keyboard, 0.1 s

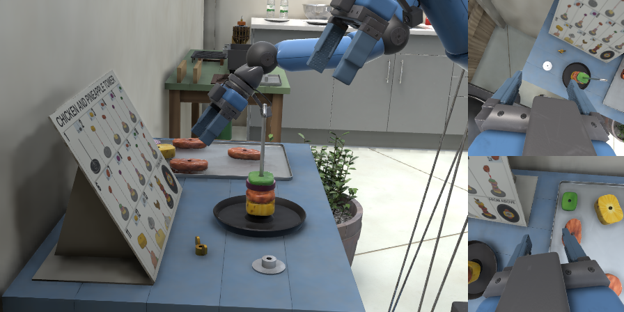R -60 365 1340, -59 78 -19, -31 0 95, 64. L 149 136 902, -45 88 -11, -24 0 97, 94. Base. Camera 474, 1 30 96, 100 -3 0

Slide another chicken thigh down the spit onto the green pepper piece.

R> a8 f5 w13 e4
